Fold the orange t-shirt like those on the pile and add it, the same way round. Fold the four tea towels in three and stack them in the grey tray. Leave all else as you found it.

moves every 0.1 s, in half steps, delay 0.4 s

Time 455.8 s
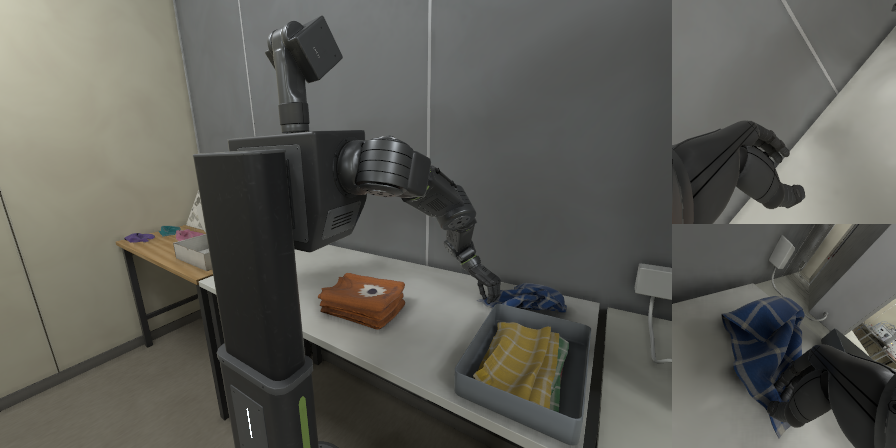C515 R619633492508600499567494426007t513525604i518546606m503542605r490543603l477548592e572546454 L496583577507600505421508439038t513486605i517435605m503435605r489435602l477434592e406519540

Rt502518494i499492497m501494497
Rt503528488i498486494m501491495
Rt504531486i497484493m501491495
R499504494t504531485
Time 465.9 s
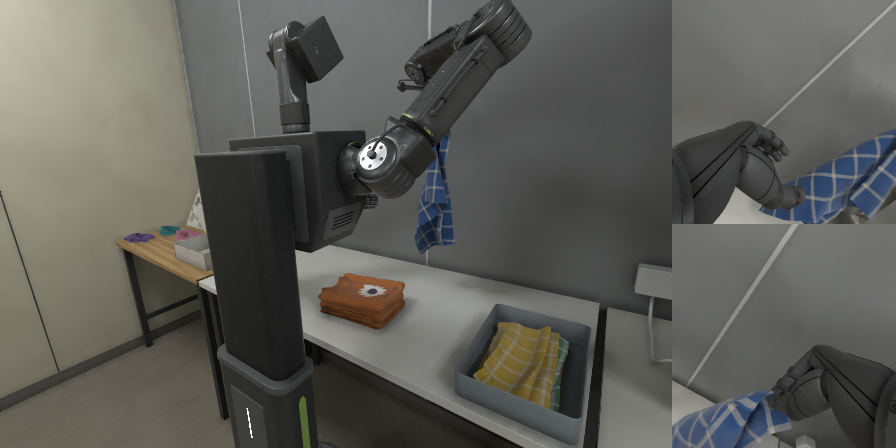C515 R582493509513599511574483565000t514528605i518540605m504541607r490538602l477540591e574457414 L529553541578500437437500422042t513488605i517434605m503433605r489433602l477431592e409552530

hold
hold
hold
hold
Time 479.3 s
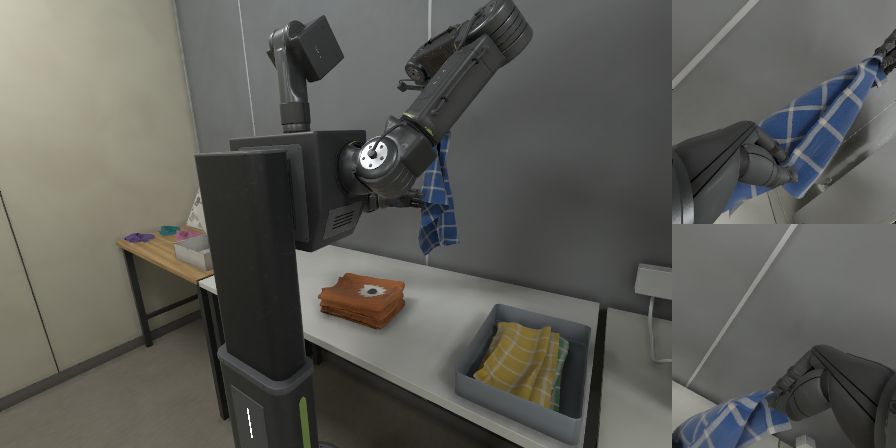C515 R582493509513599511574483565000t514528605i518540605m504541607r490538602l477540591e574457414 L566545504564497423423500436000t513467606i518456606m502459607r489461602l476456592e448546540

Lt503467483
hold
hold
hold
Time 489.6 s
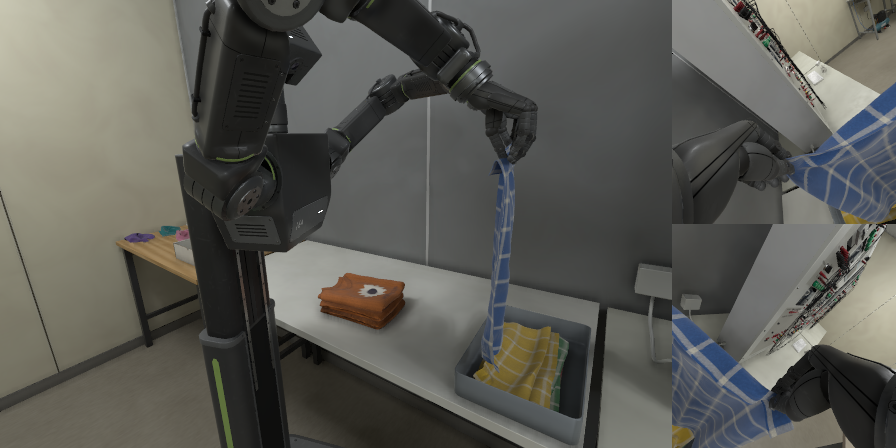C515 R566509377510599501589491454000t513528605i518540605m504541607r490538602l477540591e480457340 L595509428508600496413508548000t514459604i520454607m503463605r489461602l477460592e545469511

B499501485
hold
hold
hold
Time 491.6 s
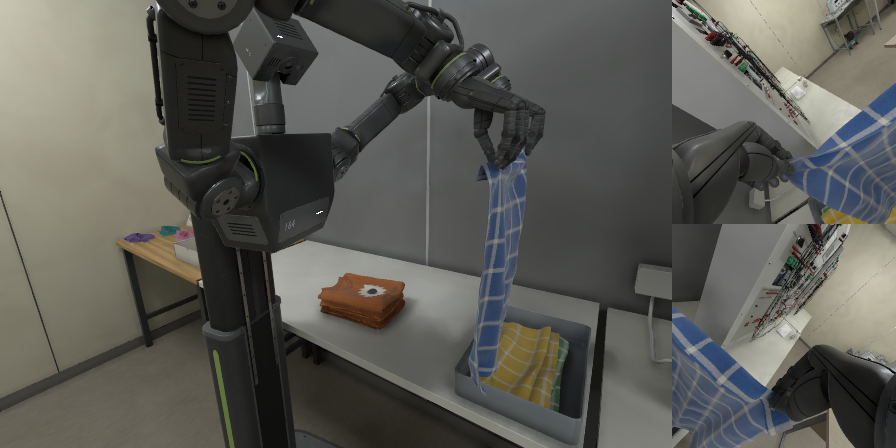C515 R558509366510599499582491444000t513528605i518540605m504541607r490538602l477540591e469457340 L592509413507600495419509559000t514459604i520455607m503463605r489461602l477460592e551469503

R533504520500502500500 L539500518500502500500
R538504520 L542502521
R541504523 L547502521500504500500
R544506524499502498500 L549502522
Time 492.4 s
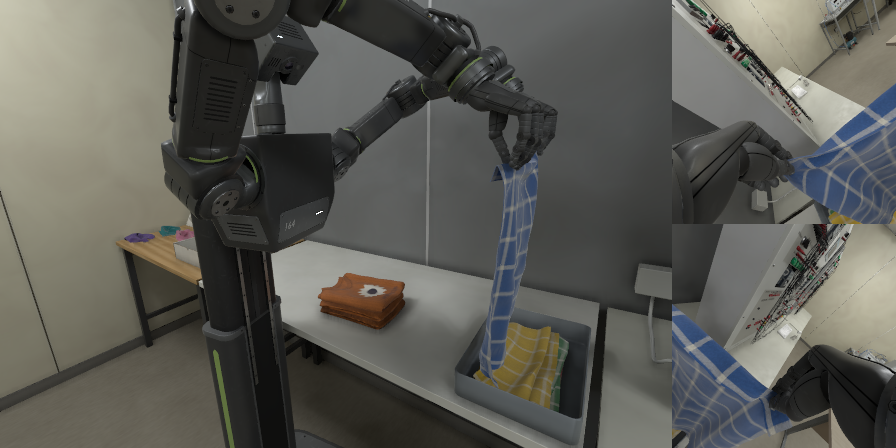C515 R567510371510600499582492443000t513528605i518540605m504541607r490538602l477540591e479458345 L602510417506600495421508560000t514459604i520455607m503463605r489461602l477460592e554473505

R546508525 L554502522
R546508524 L552504523500504500500
R543508523499502498500 L548504520
R539508520 L546504519
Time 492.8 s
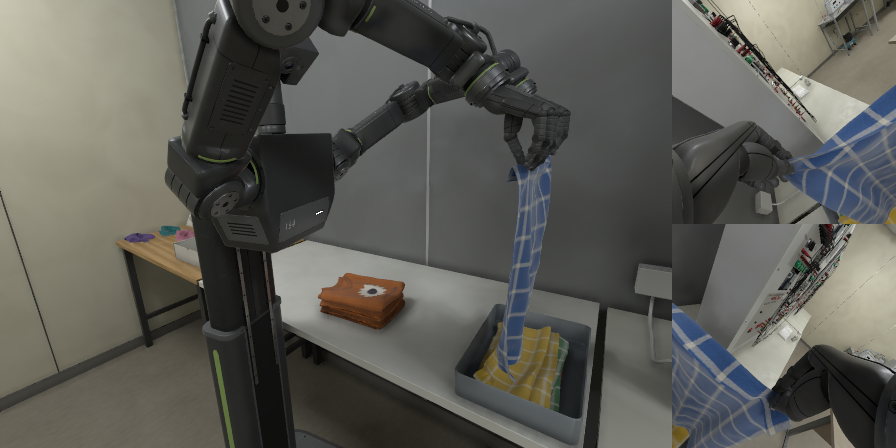C515 R574512375510600499581491441000t513528605i518540605m504541607r490538602l477540591e485459350 L610510421507600495421508561000t514459604i520455607m503463605r489461602l477460592e555475505

R536508517499504498500 L540504517499502498500
R531508515 L535504515499502498500
R525510513 L529504511
R520510511 L524504509499502498500
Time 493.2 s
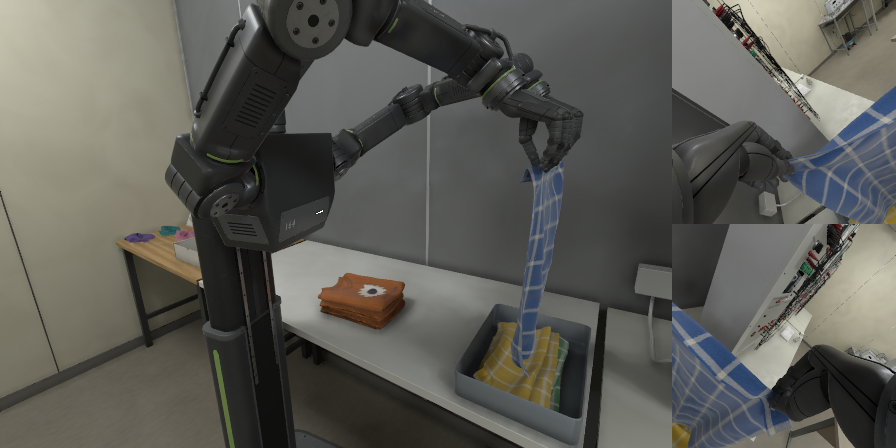C515 R583513379510600499580492440000t513528605i518540605m504541607r490538602l477540591e494462357 L620511425506600495422508563000t514459604i520455607m503463605r489461602l477460592e557478504

R516510506500502500500 L518506505
R512512503 L512506503
R510514502 L510510502
R508516503 L508512503
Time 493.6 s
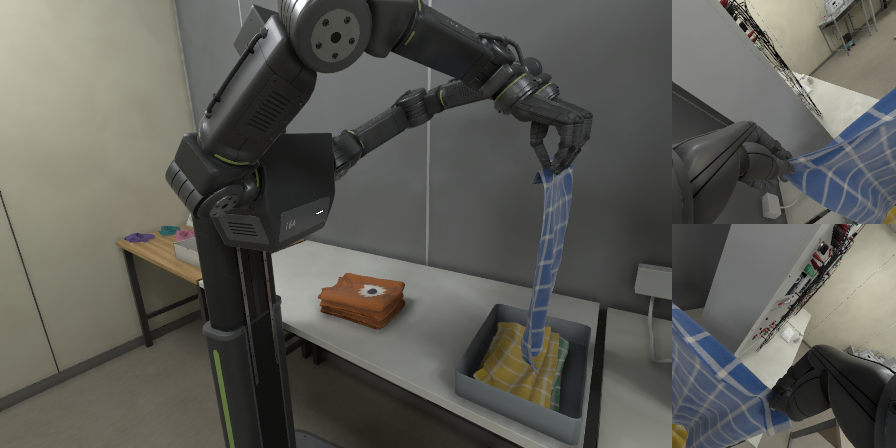C515 R588515382510599499579491439000t513528605i518540605m504541607r490538602l477540591e497464360 L626512427506600494423509563000t514459604i520455607m503463605r489461602l477460592e558480503

R507518501 L505516502
R505520502 L505516502
R505520502 L505518502
R505520502 L505518502
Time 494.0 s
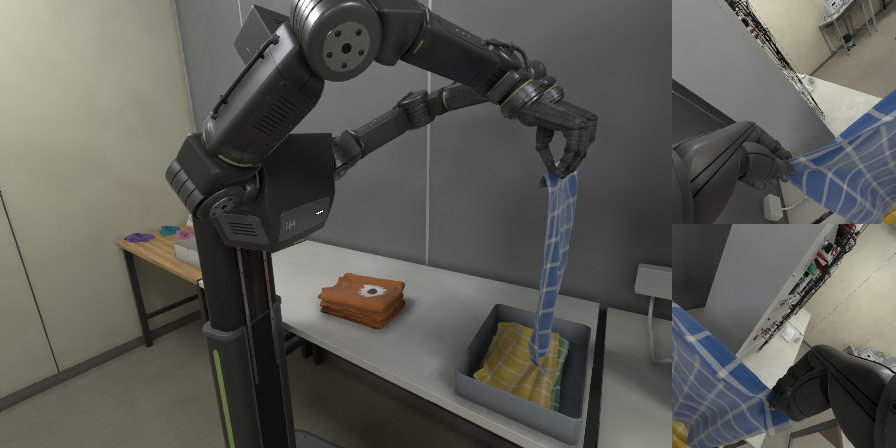C515 R591517383510600499578491439000t513528605i518540605m504541607r490538602l477540591e501467362 L629514428507600494423509564000t514459604i520455607m503463605r489461602l477460592e560482502

R504518500 L503518501
R502518499 L503514501
R502514499e511520495 L502512499
R500510500e510520493 L500508500e502500490
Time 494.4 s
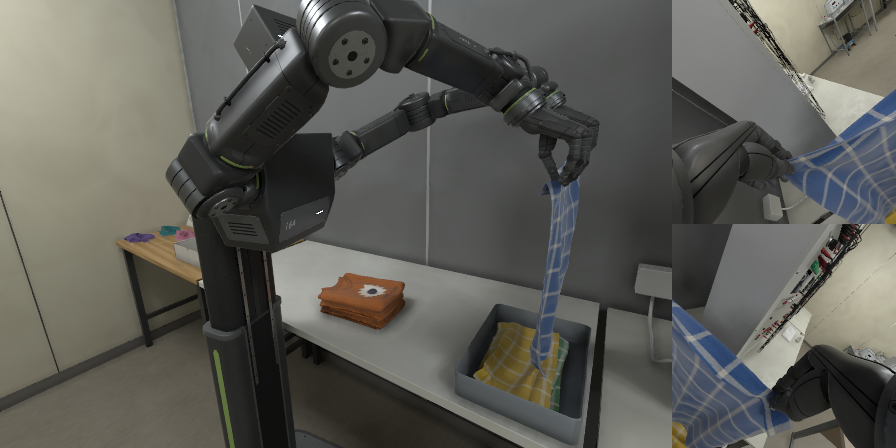C515 R592520383510600499578492439000t513528605i518540605m504541607r490538602l477540591e502468362 L630516429507600494423509564000t514459604i520455607m503463605r489461602l477460592e560483502

hold
R497502499 L497500499
hold
hold
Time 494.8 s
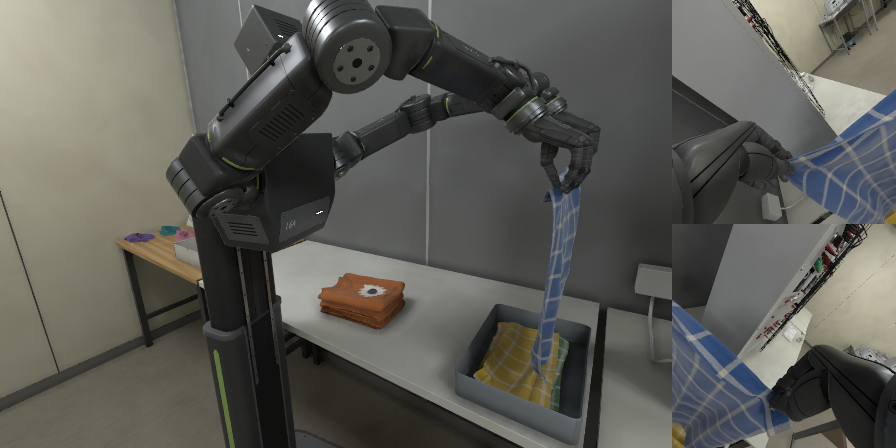C515 R594523384510600498578491439000t513528605i518540605m504541607r490538602l477540591e504471362 L632520429507600494423509564000t514459604i520455607m503463605r489461602l477460592e561484502

hold
hold
hold
L495498498
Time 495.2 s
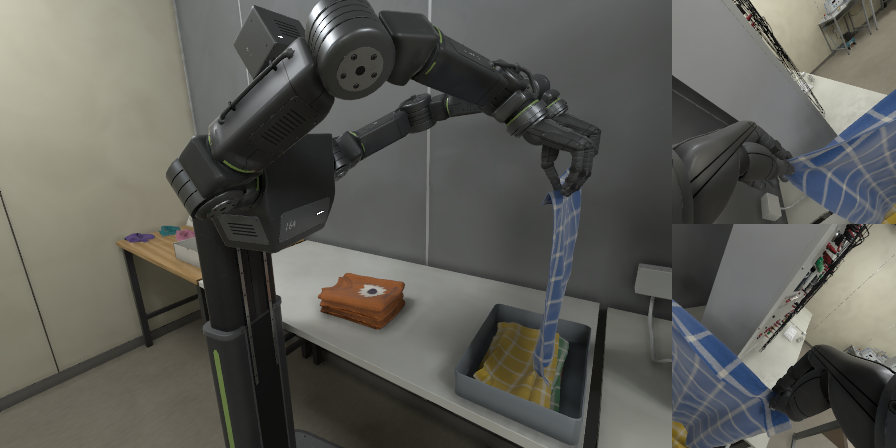C515 R594524384510600499578491439000t513528605i518540605m504541607r490538602l477540591e504472362 L632520429507600494423509564000t514459604i520455607m503463605r489461602l477460592e560484502

hold
hold
hold
hold
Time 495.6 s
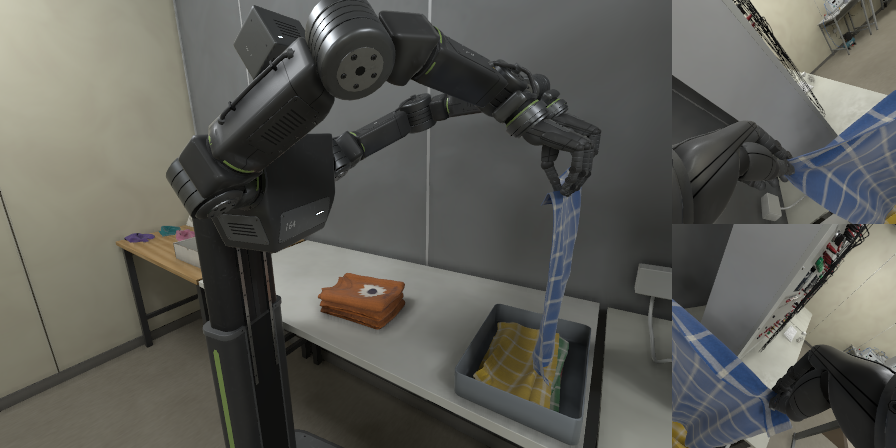C515 R594524384510600499578491439000t513528605i518540605m504541607r490538602l477540591e504472362 L632520429507600494423509564000t514459604i520455607m503463605r489461602l477460592e560484502

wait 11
R502502495 L503502492
R507508490 L512508484
R510514487 L521514478
R510518487 L524518474
R508520488 L519520478
R502522495 L511522484
R496522500 L502522495
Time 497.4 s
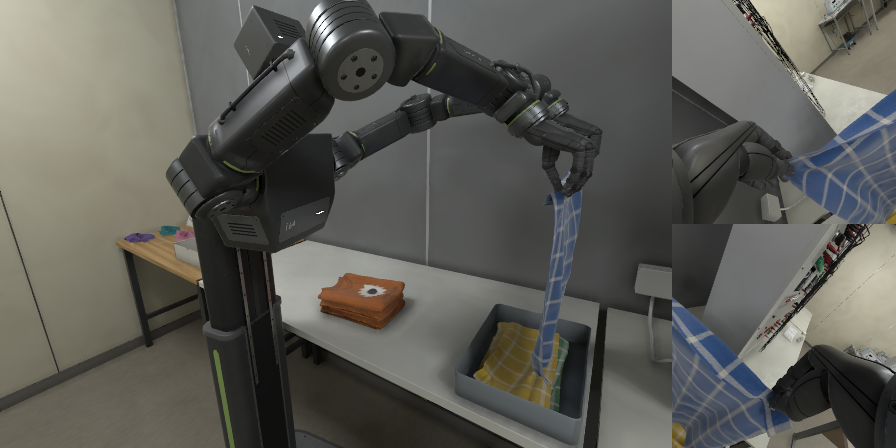C515 R594524383510600499578491439000t513528605i518540605m504541607r490538602l477540591e504472362 L633521428507600494423509564000t514459604i520455607m503463605r489461602l477460592e561484501

R489524505 L492524501
R484528509 L486528508
R480532513 L480532513
R473538518 L471536519
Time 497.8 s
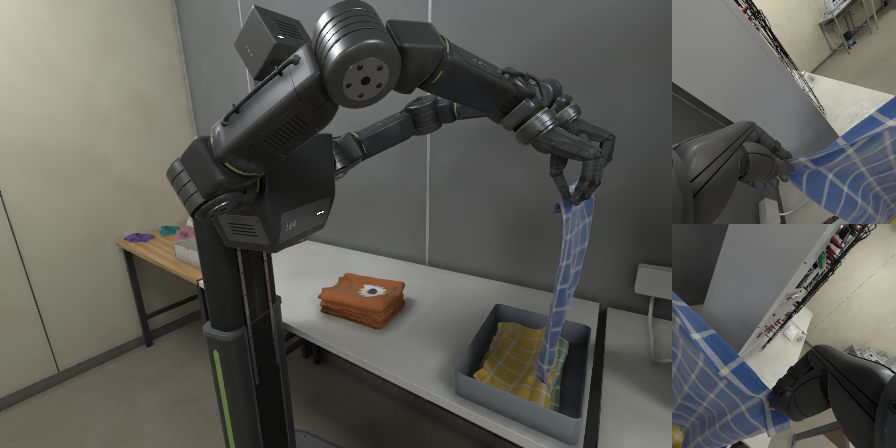C515 R597528381510600499578492439000t513528605i518540605m504541607r490538602l477540591e506475361 L637524424507600494423509564000t514459604i520455607m503463605r489461602l477460592e563486496

R469540523e505516487 L465538524
R465542524 L461540530
R464542527 L457542532
R462542528 L457544532e490526546
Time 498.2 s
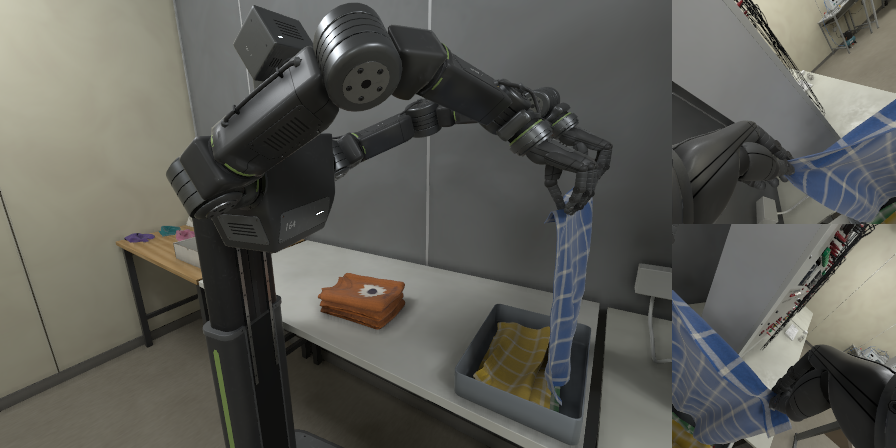C515 R595533383510599499578491439000t513528605i518540605m504541607r490538602l477540591e506475361 L635529426507600494423509564000t514459604i520455607m503463605r489461602l477460592e563488499

R463544530 L456544533
R461544530 L456544533
R461544530 L454544534
R460544529 L454544534e485536546
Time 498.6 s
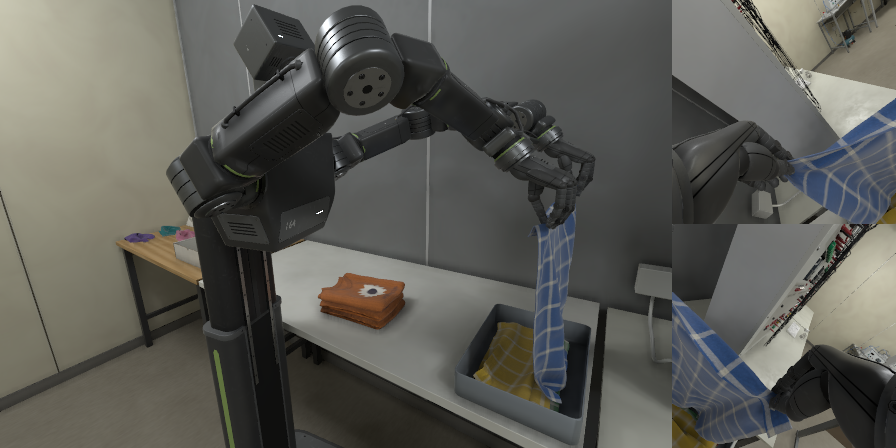C515 R590539387510599498578491439000t513528605i518540605m504541607r490538602l477540591e507477359 L630535430507600494423509564000t514459604i520455607m503463605r489461602l477460592e561489505

R460544529 L456544535e485536544
R460546529e512520501 L456544535e484536542
R462546528e514530498 L458542534
R466544526e515534495 L460542529
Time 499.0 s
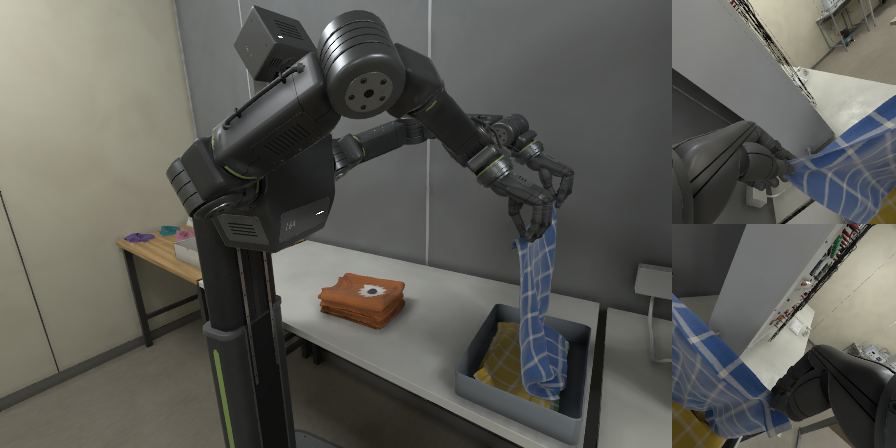C515 R584547392510599498578491439000t513528605i518540605m504541607r490538602l477540591e507478360 L623544436507600494423510564000t514459604i520455607m503463605r489461602l477460592e558495516

R470538522e515538493 L465538524
R477534517e514538492 L473534518
R482530513e512536492 L480530513
R487522506 L486520508
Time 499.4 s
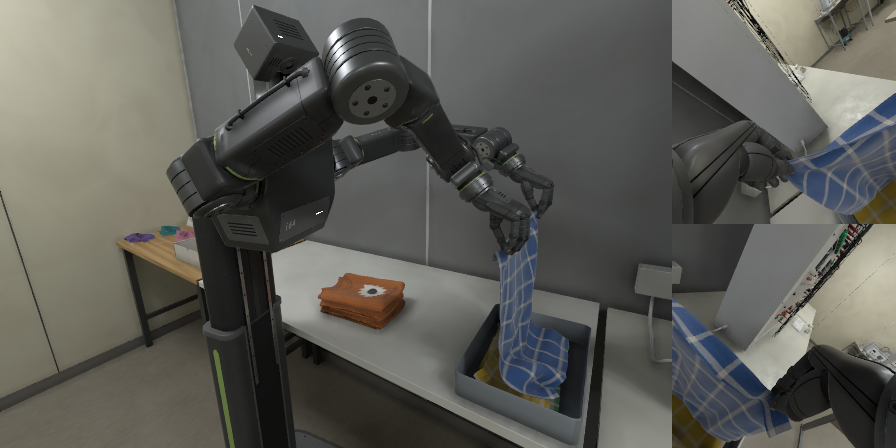C515 R579554396510599498578491439000t513528605i518540605m504541607r490538602l477540591e509480360 L617550441507600494423509564000t514459604i520455607m503463605r489461602l477460592e556499521

hold
L494504501
hold
hold
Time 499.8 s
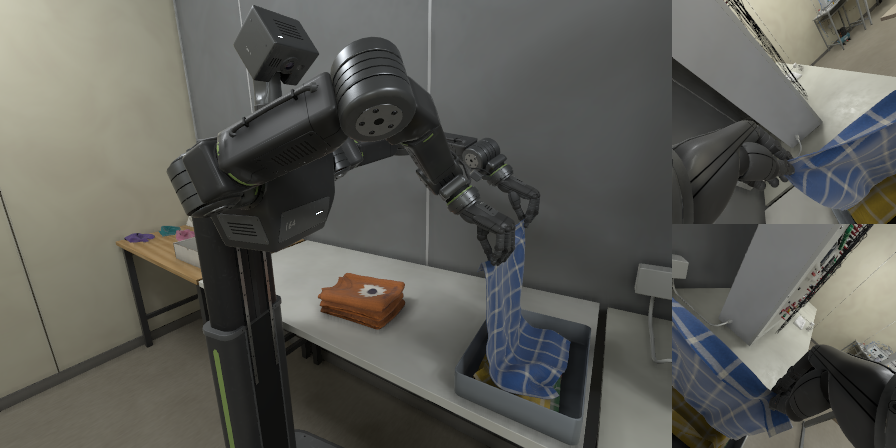C515 R575561400510599498578491439000t513528605i518540605m504541607r490538602l477540591e511487359 L613557445507600494423509564000t514459604i520455607m503463605r489461602l477460592e553502526

hold
hold
hold
hold
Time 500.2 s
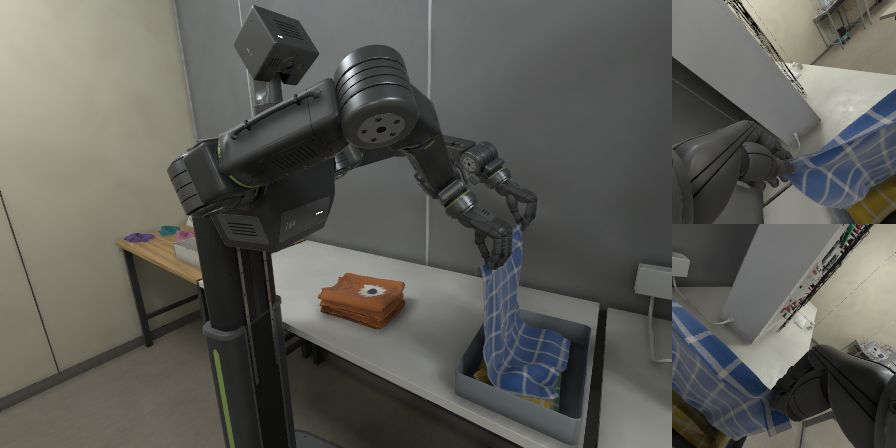C515 R574562400510599498578491439000t513528605i518540605m504541607r490538602l477540591e511488359 L612558445507600494423509564000t514459604i520455607m503463605r489461602l477460592e553503526

hold
hold
hold
hold
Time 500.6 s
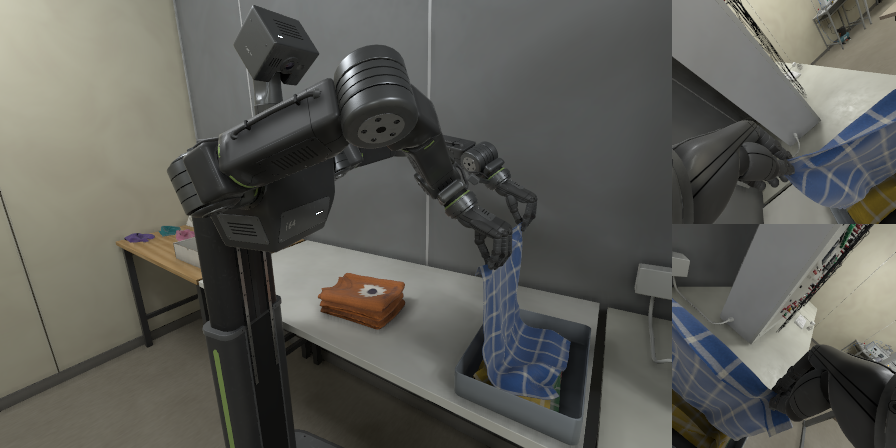C515 R574562400510600498578491439000t513528605i518540605m504541607r490538602l477540591e511488359 L612558445507600494423509564000t514459604i520455607m503463605r489461602l477460592e553503526

hold
R491506504 L497506499
R486516508e507522497 L497516499
R488526508 L504524494e510512489
R496532502 L511530486e516514482
R509536490 L520534480
R518538481 L524538476
R527542473e509546490 L528542470
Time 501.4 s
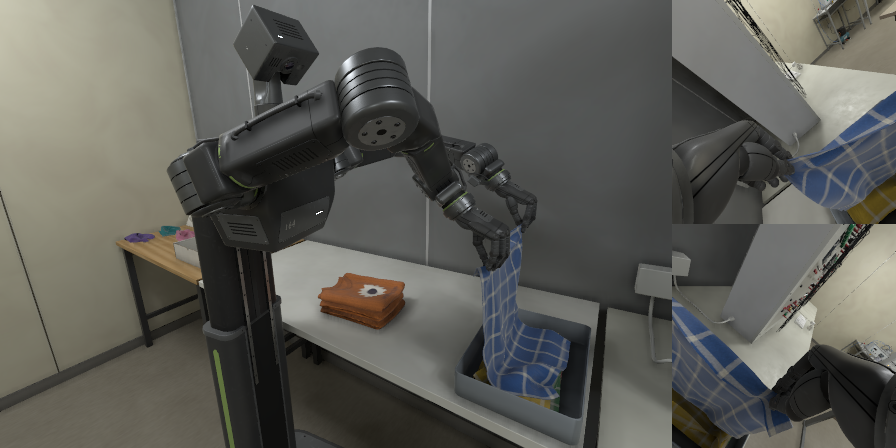C515 R573564401510600498578491439000t513528605i518540605m504541607r490538602l477540591e512490358 L612560445507600494423509564000t514459604i520455607m503463605r489461602l477460592e553503526

R534546467e507546490 L532544468
R537548464e508548492 L533546466
R538546463 L533546466
R535542465 L532544468
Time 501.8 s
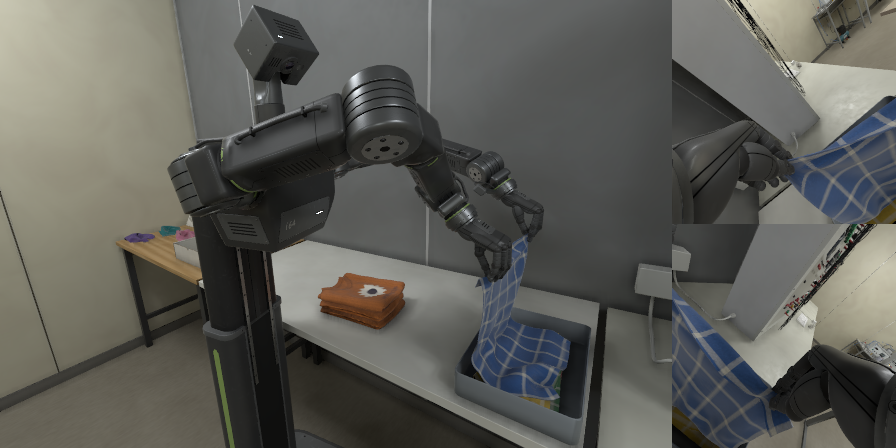C515 R575569400510600499578491439000t513528605i518540605m504541607r490538602l477540591e513493358 L616565442506600494423509564000t514459604i520455607m503463605r489461602l477460592e556505523

R530538469 L527538473
R519526478 L518524481
hold
hold
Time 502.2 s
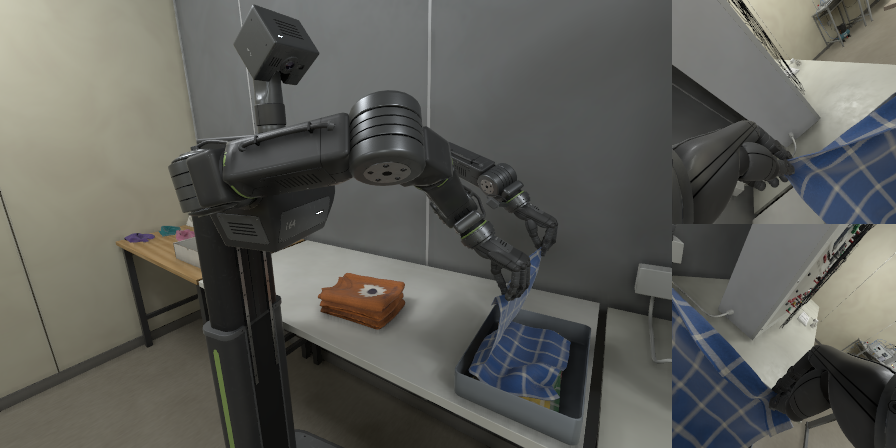C515 R583578393509600499578492439000t513528605i518540605m504541607r490538602l477540591e515502357 L622574436506600494423509564000t514459604i520455607m503463605r489461602l477460592e562507513

hold
hold
hold
L497500499
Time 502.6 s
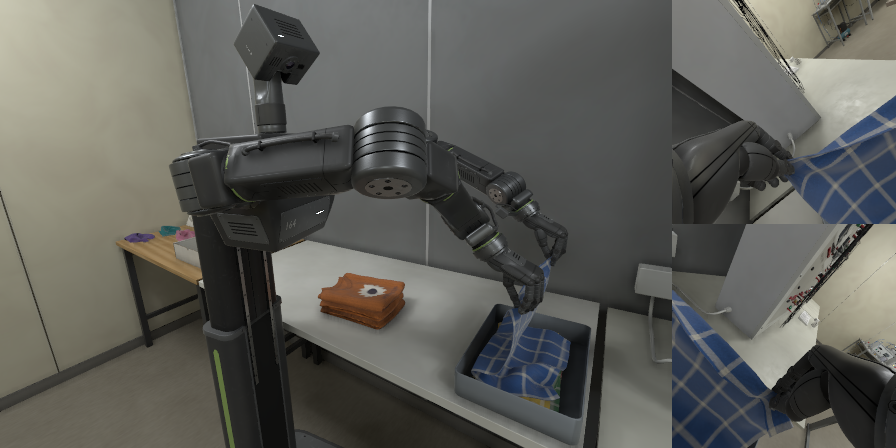C515 R585581391510600499578492439000t513528605i518540605m504541607r490538602l477540591e515505357 L625577434506600494423509564000t514459604i520455607m503463605r489461602l477460592e564508509

hold
R507502490 L505502491
R518504481e499528492 L516504482
R531510471e499536492 L527508473
R538514463 L535512465
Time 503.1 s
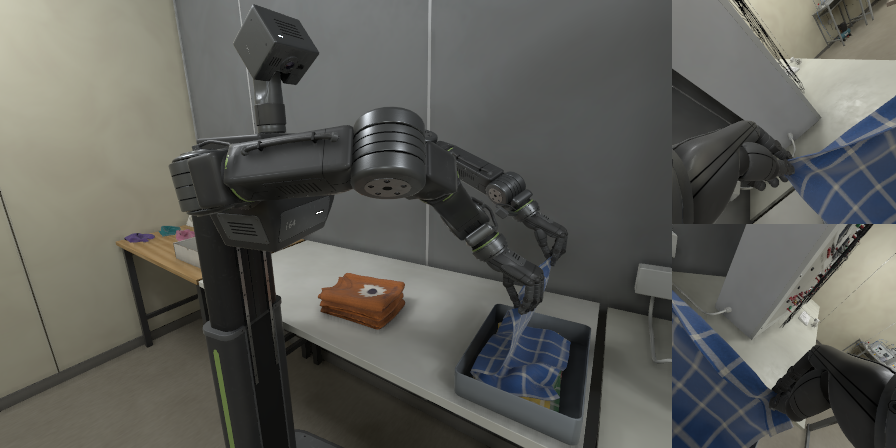C515 R585581391510600498578491439000t513528605i518540605m504541607r490538602l477540591e515505357 L625577434507600494423509564000t514459604i520455607m503463605r489461602l477460592e564508509

R543522459 L538520463
R543526459 L538528463
R540534462e501556506 L536536467
R537542464e502570510 L532542468
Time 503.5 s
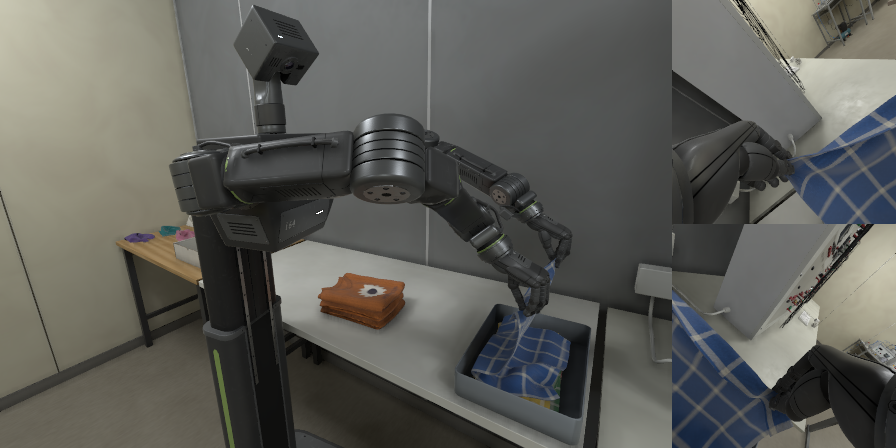C515 R589582388510600499579492439000t513528605i518540605m504541607r490538602l477540591e515509356 L628578431507600494424509564000t514459604i520455607m503463605r489461602l477460592e566509504

R530550469e499576512 L525548473
R524556474e496578515 L519554478
R514558483e495574518 L511556486
R509558490e495570522 L504556494
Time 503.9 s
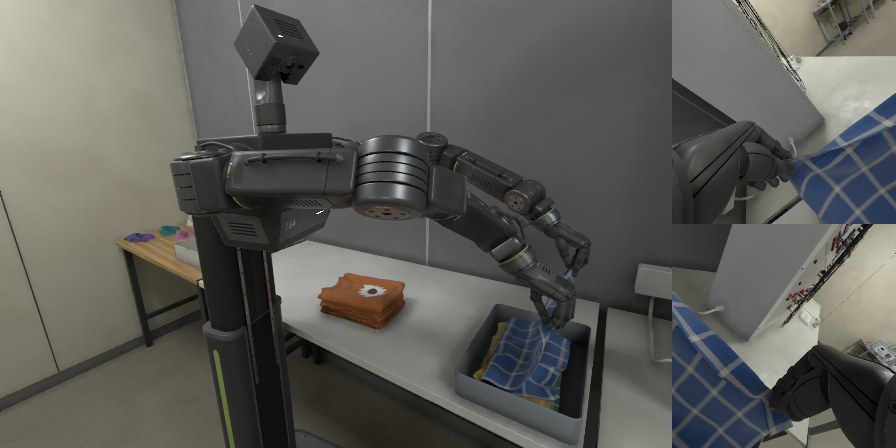C515 R595586383509600499579492439000t513528605i518540605m504541607r490538602l477540591e515514357 L634582426506600494423509564000t514459604i520455607m503463605r489461602l477460592e568512497

R500554496e494564520 L497552499
R496550500e490560517 L493548503
R491544504e489548514 L489542505
R489536505e490542513 L487534506
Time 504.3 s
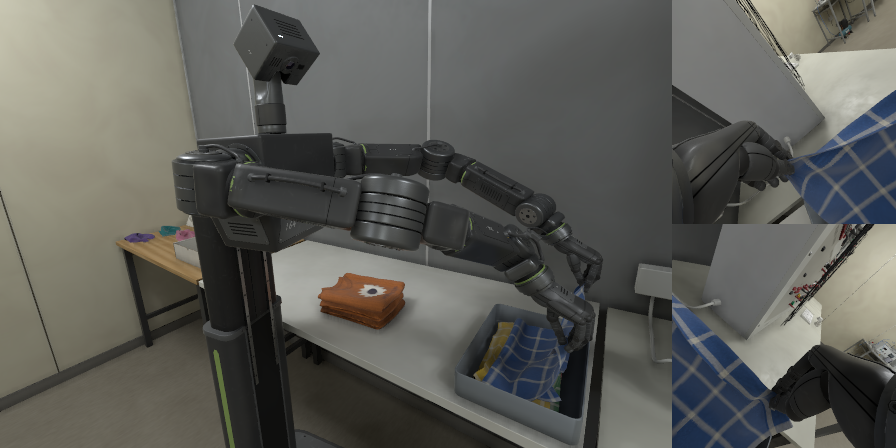C515 R600595378509600499579492439000t513528605i518540605m504541607r490538602l477540591e515526358 L639591423506600494423509564000t514459604i520455607m503463605r489461602l477460592e570518489

R491524504 L487522506
hold
hold
hold
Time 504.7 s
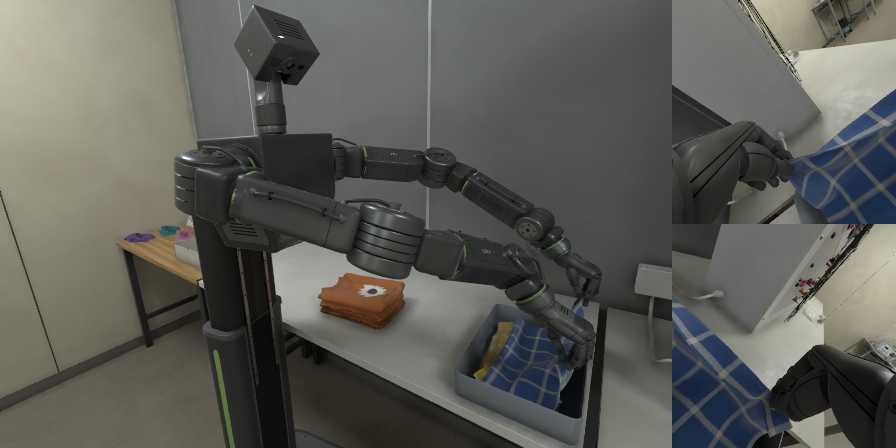C515 R601604378509600499578492439000t513528605i518540605m504541607r490538602l477540591e513536361 L639600423507600494423509564000t514459604i520455607m503463605r489461602l477460592e569524486

R496498500 L495498498
hold
hold
hold
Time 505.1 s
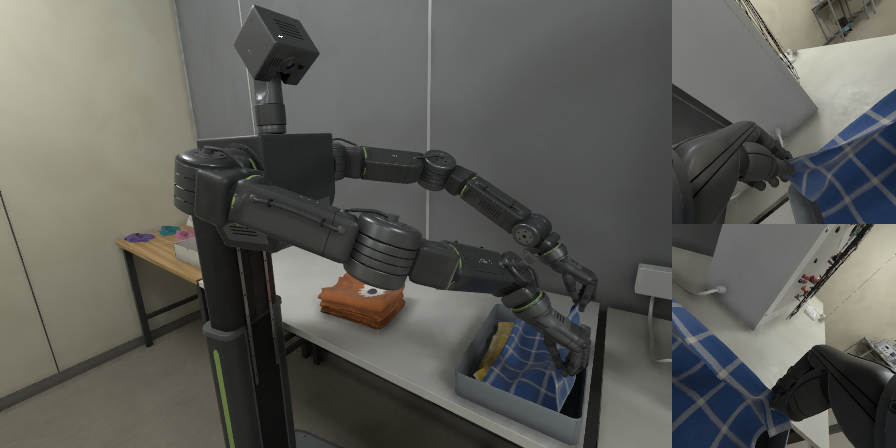C515 R600607379510600498578491439000t513528605i518540605m504541607r490538602l477540591e513538362 L638603424507600494423509564000t514459604i520455607m503463605r489461602l477460592e569524486

hold
R489494505503500501500 L487492506503502501500
R480490513503500503500 L478490514503502503500
R469490523504500505500 L464490527505500506500
R457492532505500506500 L453494536508500508500e497474538
R452502539508500508500 L443504543509500509500e497474538
R448510541509500509500 L440514547509500509500e492484545
R448522541510500513500 L438528547509500511500e491506543
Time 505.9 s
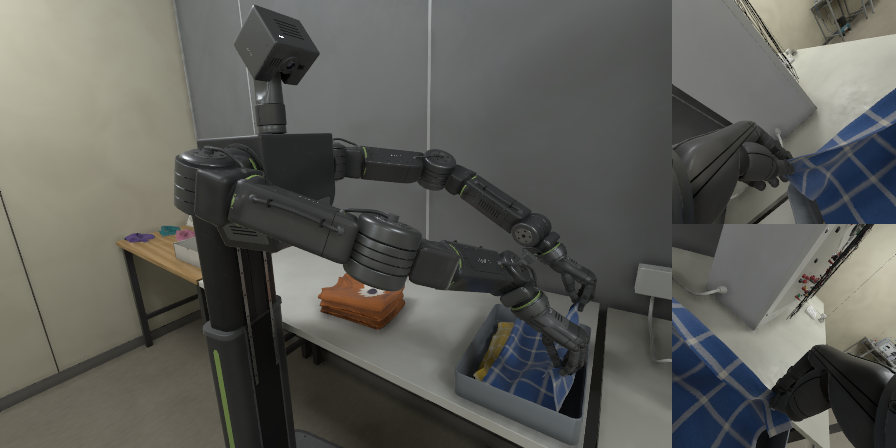C515 R599606380509600500579493438000t513528605i518540605m504541607r490538602l477540591e512538360 L636602425506600495424508564000t514459604i520454607m503463605r489461602l477460592e569523489

R448530541511500515500 L440538547510500513500e489516540
R452536539511500515500 L443548543511500515500
R456538535511500515500 L447552539513500514500
R462538528510500513500 L456552533512500512500
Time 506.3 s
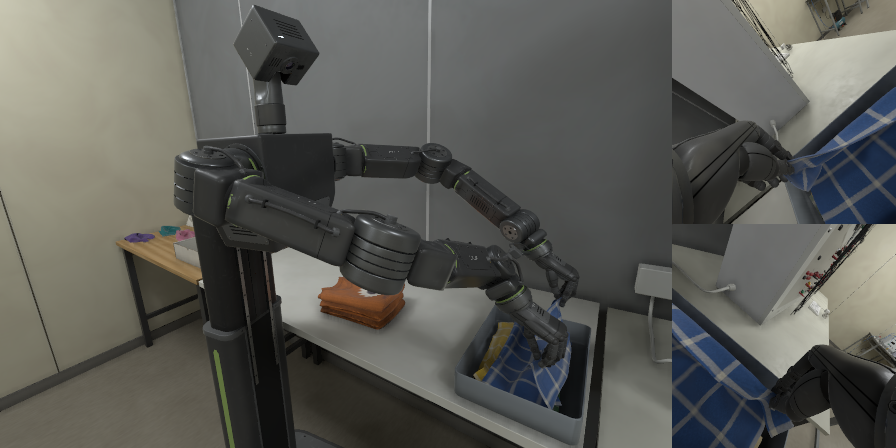C515 R591606386505600503579498438000t513528605i518540605m504541607r490538602l477540591e511538357 L628603432501600499423501564000t514459604i520454607m503463605r489461602l477460592e568520496

R469538523509500511500 L462550528511500510500
R477532517508500508500 L472542521
R483526512 L478534514
R488516508 L486520508501502502500
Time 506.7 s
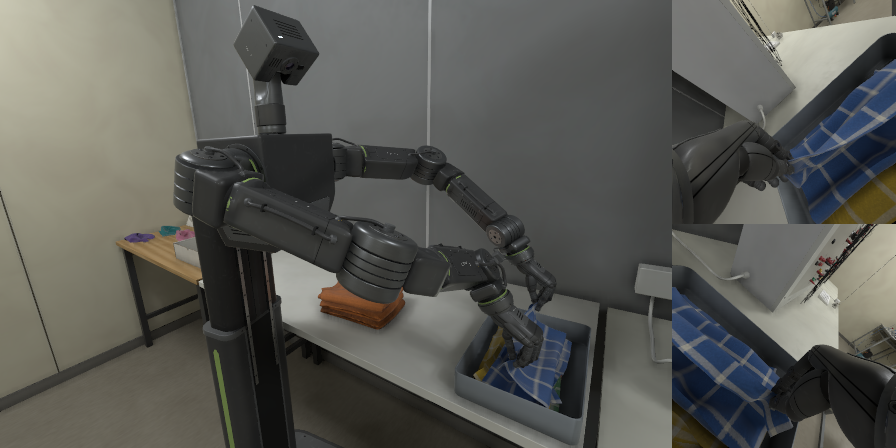C515 R584612392497600509578508438000t513528605i518540605m504541607r490538602l477540591e510542358 L620611439494600505424492564000t514458604i520454607m503463605r489461602l477460592e567523500

L491510504
hold
hold
R497498499
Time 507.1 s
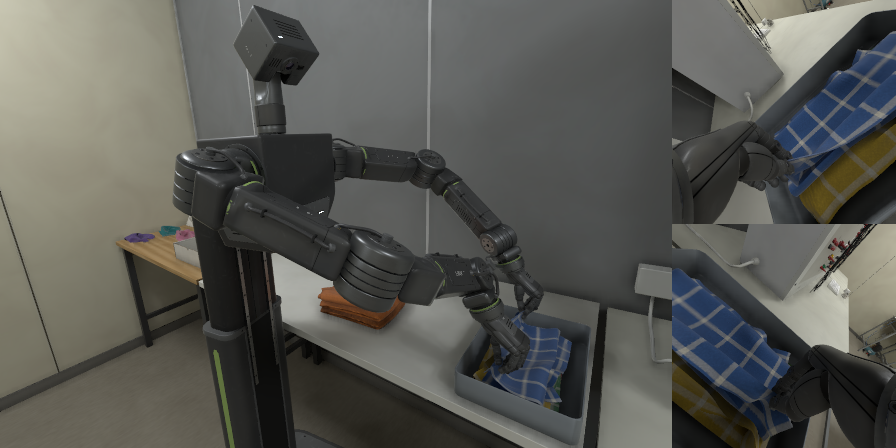C515 R580617395493599513578514439000t513529605i518540605m504541607r490538602l477540591e509544358 L616617442490599509424487563000t514458604i520454607m503463605r489461602l477460592e566525501

hold
R495498502 L492498501
R486496508 L485498507
R477496517 L478500514
R470498522 L471504519
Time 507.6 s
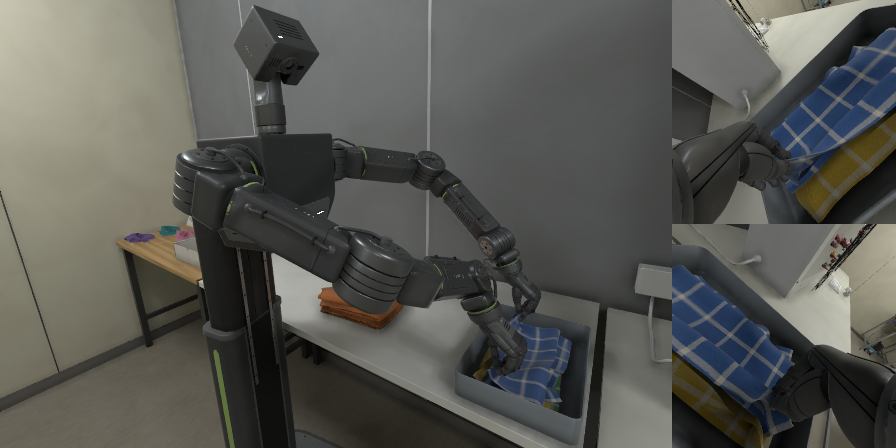C515 R580618396492599513578514439000t513529605i518540605m504541607r490538602l477540591e509545359 L615619443489599509424486564000t514458604i520454607m503463605r489461602l477460592e566526501

R469502523 L470508520
R470504522 L471512519
R477506517 L478512514
R483508512 L483510510
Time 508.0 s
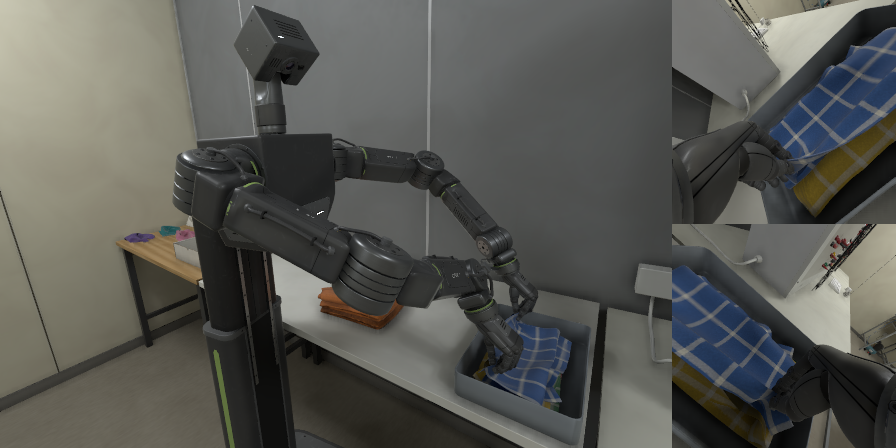C515 R577618398492599513578514439000t513529605i518540605m504541607r490538602l477540591e508545358 L613619444489599509424486564000t514458604i520454607m503463605r489461602l477460592e565526503

R488506508 L488508508
hold
hold
hold
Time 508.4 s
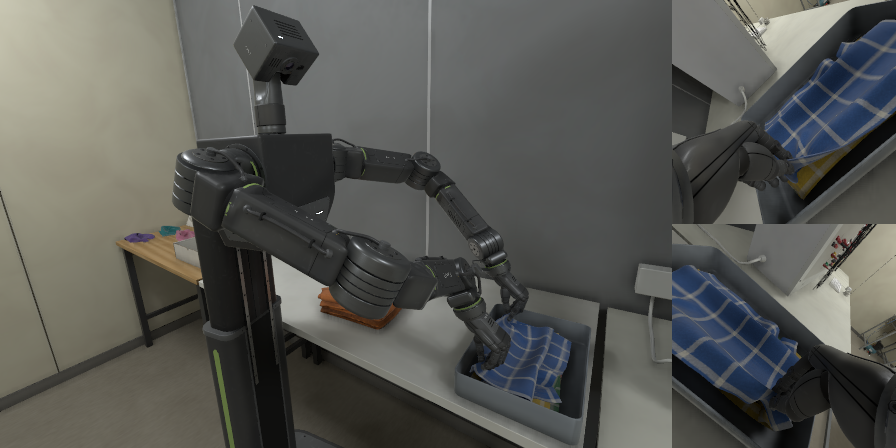C515 R574619401493599513578514439000t513529605i518540605m504541607r490538602l477540591e508547358 L609621447489599509424486564000t514458604i520454607m503463605r489461602l477460592e564527506

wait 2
R502484495497500499500 L502480495499500498500
R507468490497500497500 L509458491498500496500e502478504
R516446482495500494500 L517430484495500494500e504466505
R523432477494500492500 L524412476494500492500
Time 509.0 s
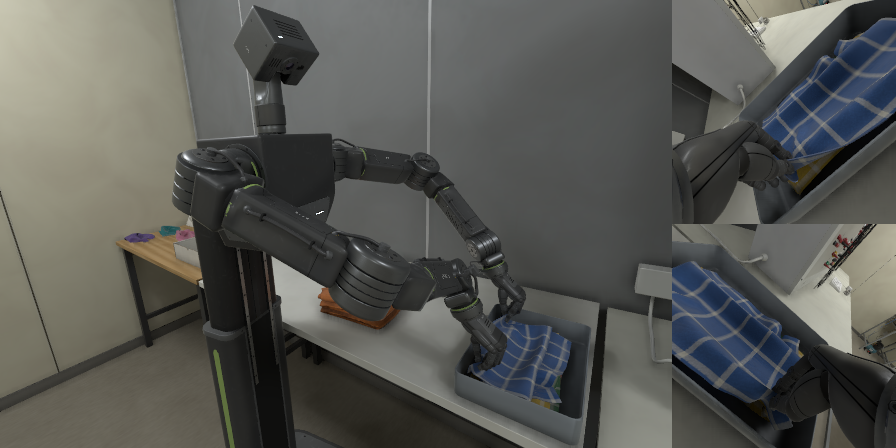C515 R573620401492599513578514439000t513529605i518540605m504541607r490538602l477540591e508547358 L608622448489599509424486564000t514458604i520454607m503463605r489461602l477460592e564527507

R532420468492500488500 L537396466491500491500
R540414462490500487500 L545390458491500489500
R549414457489500485500e511454486 L554394450488500488500
R554420450487500486500e514452492 L559406445487500486500
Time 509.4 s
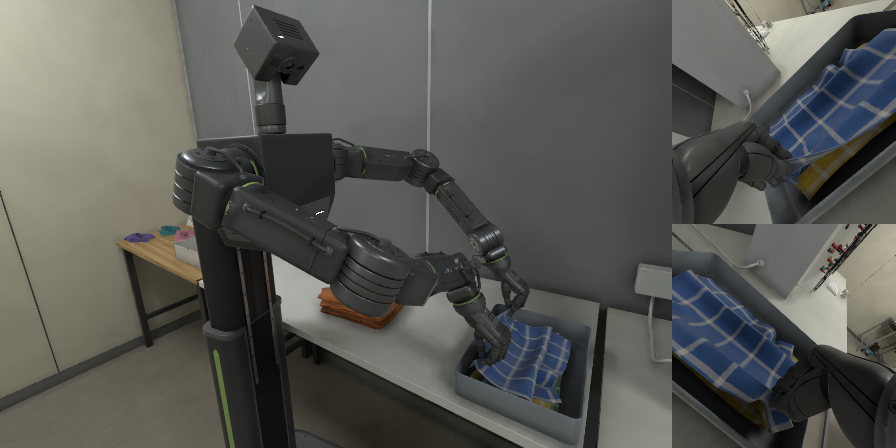C515 R576613399495599511578511439000t513529605i518540605m504541607r490538602l477540591e508544356 L611614446492599507424490564000t514458604i520454607m503463605r489461602l477460592e564523508

R559436445490500487500e511460495 L564426441490500487500
R561454445491500489500e511472504 L566446438490500487500
R561476445491500489500e509486511 L566472438491500489500
R561496445492500488500e508498518 L564492441491500489500
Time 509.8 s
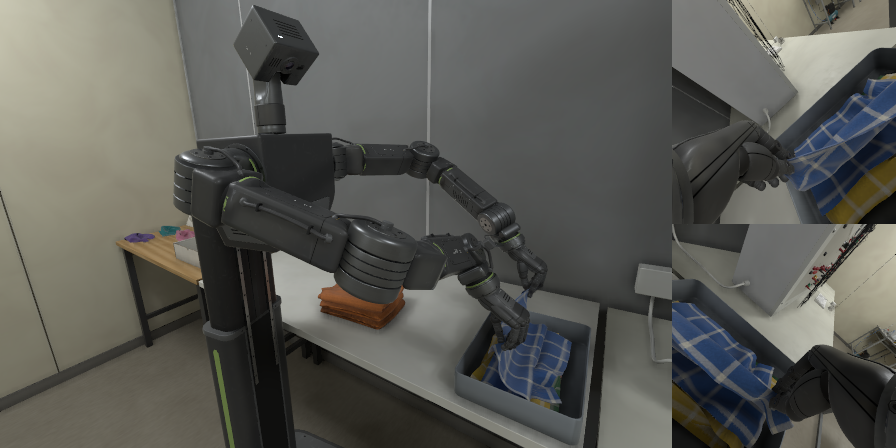C515 R583600393502600505579501438000t513529605i518540605m504541607r490538602l477540591e510537354 L620597438498600501423498564000t514458604i520454607m503463605r489461602l477460592e565517507

R554518450494500492500 L556516449
R545534458 L545534458
R533548470 L532548468
R520554480e497546538 L519554478
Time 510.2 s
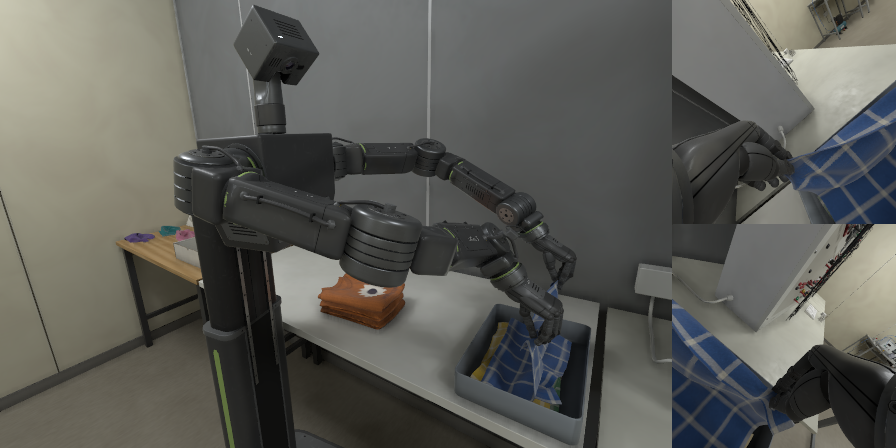C515 R594595384508600500579494438000t513529605i518540605m504541607r490538602l477540591e512533354 L632591429504600496424506564000t514459604i520454607m503463605r489461602l477460592e568517498

R505552491e493552534 L505554491
R496546500e490550526 L497546499
R492532501e493534518 L493530503
hold
